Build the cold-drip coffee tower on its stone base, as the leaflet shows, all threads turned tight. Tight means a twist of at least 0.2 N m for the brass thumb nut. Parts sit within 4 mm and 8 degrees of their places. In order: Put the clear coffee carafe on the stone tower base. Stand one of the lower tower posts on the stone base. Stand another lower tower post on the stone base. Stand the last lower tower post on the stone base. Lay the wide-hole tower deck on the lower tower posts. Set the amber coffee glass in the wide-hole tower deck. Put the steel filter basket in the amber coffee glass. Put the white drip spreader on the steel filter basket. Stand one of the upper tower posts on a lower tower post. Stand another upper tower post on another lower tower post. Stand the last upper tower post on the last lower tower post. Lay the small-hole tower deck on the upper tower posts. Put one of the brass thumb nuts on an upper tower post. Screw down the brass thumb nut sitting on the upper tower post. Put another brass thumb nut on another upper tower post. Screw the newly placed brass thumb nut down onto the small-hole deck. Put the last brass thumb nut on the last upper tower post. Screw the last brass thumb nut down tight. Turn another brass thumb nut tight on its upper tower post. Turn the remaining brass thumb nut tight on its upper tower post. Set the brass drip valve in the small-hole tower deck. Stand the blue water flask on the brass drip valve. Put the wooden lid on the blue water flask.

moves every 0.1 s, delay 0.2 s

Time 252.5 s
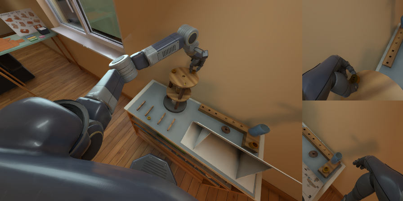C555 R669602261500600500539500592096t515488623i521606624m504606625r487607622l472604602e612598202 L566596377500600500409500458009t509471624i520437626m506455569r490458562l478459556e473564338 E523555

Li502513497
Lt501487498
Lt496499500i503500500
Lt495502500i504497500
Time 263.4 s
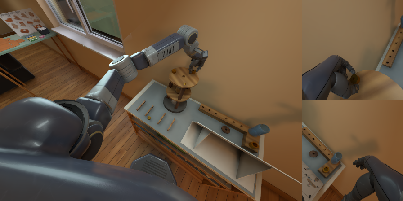C555 R669602261500600500539500592096t515488623i521606624m504606625r487607622l472604602e612598202 L566596377500600500409500458015t515474624i516434625m506456569r490458562l478459556e473564338 E523555

Lt498489498i501511498
Li502511497
Lt497490498i503511497
Lt497489498i504511497
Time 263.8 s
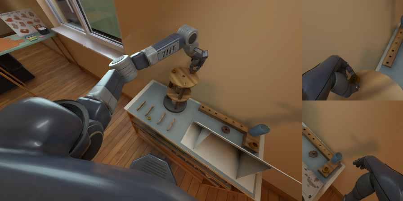C555 R669602261500600500539500592096t515488623i521606624m504606625r487607622l472604602e612598202 L566596377500600500409500458011t514472624i516437626m506456569r490458562l478459556e473564338 E523555

Lt497488498i505511497
Lt497487498i505512497
Lt497486498i504512497
Li502513497
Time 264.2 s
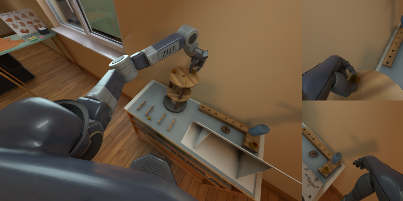C555 R669602261500600500539500592096t515488623i521606624m504606625r487607622l472604602e612598202 L566596377500600500409500458009t508470624i523438626m506455569r490458562l478459556e473564338 E523555

Lt500487498
Lt497498500i503502500
Lt496501500i504498500
Lt496502500i504497500
